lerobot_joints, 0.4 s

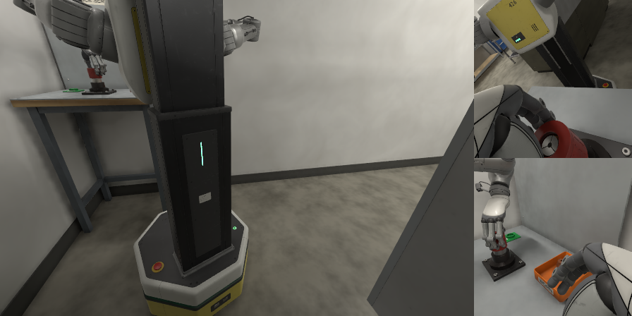R joints 85 79 -65 128 -95 45 -100, 485 -80 1052, -9 59 -81, 99 17 2, 66, tips 12 10 134, 25 92 135, 7 92 135, -11 44 71. L joints 103 43 -98 55 146 -107 -120, 670 223 989, 0 1 -100, 89 45 0, 58, tips 13 -14 134, 26 -88 136, 7 -89 136, -11 -81 132. Torso joints 614. Base. Camera -693 218 1022, 74 -51 -43, -56 -83 1
{"right_j1.pos": 85.1, "right_j2.pos": 79.4, "right_j3.pos": -65.1, "right_j4.pos": 127.7, "right_j5.pos": -95.0, "right_j6.pos": 45.2, "right_j7.pos": -100.3, "right_grip.pos": 64, "right_thumb_x.pos": 11.9, "right_thumb_y.pos": 9.6, "right_thumb_z.pos": 133.5, "right_index_x.pos": 25.3, "right_index_y.pos": 91.6, "right_index_z.pos": 135.1, "right_middle_x.pos": 6.6, "right_middle_y.pos": 91.9, "right_middle_z.pos": 135.1, "right_ring_x.pos": -10.8, "right_ring_y.pos": 43.7, "right_ring_z.pos": 71.0, "left_j1.pos": 102.5, "left_j2.pos": 43.2, "left_j3.pos": -97.9, "left_j4.pos": 55.4, "left_j5.pos": 146.5, "left_j6.pos": -106.5, "left_j7.pos": -120.4, "left_grip.pos": 56, "left_thumb_x.pos": 12.6, "left_thumb_y.pos": -13.8, "left_thumb_z.pos": 133.6, "left_index_x.pos": 26.1, "left_index_y.pos": -87.5, "left_index_z.pos": 135.5, "left_middle_x.pos": 7.4, "left_middle_y.pos": -88.6, "left_middle_z.pos": 135.6, "left_ring_x.pos": -11.2, "left_ring_y.pos": -81.5, "left_ring_z.pos": 131.6, "t1.pos": 614.3, "forward.pos": 0.0, "left.pos": 0.0, "turn_left.pos": 0.0}

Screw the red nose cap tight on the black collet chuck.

{"right_j1.pos": 85.1, "right_j2.pos": 79.5, "right_j3.pos": -65.0, "right_j4.pos": 127.7, "right_j5.pos": -94.9, "right_j6.pos": 45.2, "right_j7.pos": -100.4, "right_grip.pos": 64, "right_thumb_x.pos": 11.7, "right_thumb_y.pos": 9.5, "right_thumb_z.pos": 133.5, "right_index_x.pos": 25.3, "right_index_y.pos": 91.8, "right_index_z.pos": 135.2, "right_middle_x.pos": 6.6, "right_middle_y.pos": 91.8, "right_middle_z.pos": 135.1, "right_ring_x.pos": -10.7, "right_ring_y.pos": 43.7, "right_ring_z.pos": 71.1, "left_j1.pos": 98.6, "left_j2.pos": 60.7, "left_j3.pos": -89.7, "left_j4.pos": 77.8, "left_j5.pos": 143.9, "left_j6.pos": -74.5, "left_j7.pos": -73.2, "left_grip.pos": 61, "left_thumb_x.pos": 12.1, "left_thumb_y.pos": -10.2, "left_thumb_z.pos": 133.6, "left_index_x.pos": 25.2, "left_index_y.pos": -90.6, "left_index_z.pos": 135.5, "left_middle_x.pos": 6.3, "left_middle_y.pos": -90.6, "left_middle_z.pos": 135.6, "left_ring_x.pos": -11.2, "left_ring_y.pos": -90.3, "left_ring_z.pos": 131.6, "t1.pos": 613.8, "forward.pos": 0.1, "left.pos": 0.3, "turn_left.pos": 0.0}
